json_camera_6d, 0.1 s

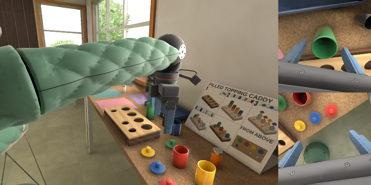R 71 84 493, -5 96 29, 13 29 -95, 110. L 76 67 997, -5 96 29, 13 29 -95, 82. Base. Camera 1235, 5 -96 -29
{"right": {"position": [0.071, 0.084, 0.493], "rotation": [0.990, 0.010, 0.139, 0.130, 0.292, -0.947], "gripper": 0.110}, "left": {"position": [0.076, 0.067, 0.997], "rotation": [0.990, 0.011, 0.139, 0.130, 0.294, -0.947], "gripper": 0.082}, "base": [0.000, 0.000, 0.000]}

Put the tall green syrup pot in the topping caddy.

{"right": {"position": [0.071, 0.084, 0.492], "rotation": [0.990, 0.009, 0.138, 0.130, 0.291, -0.948], "gripper": 0.110}, "left": {"position": [0.076, 0.082, 1.002], "rotation": [0.990, 0.009, 0.139, 0.130, 0.292, -0.947], "gripper": 0.082}, "base": [0.000, 0.000, 0.000]}
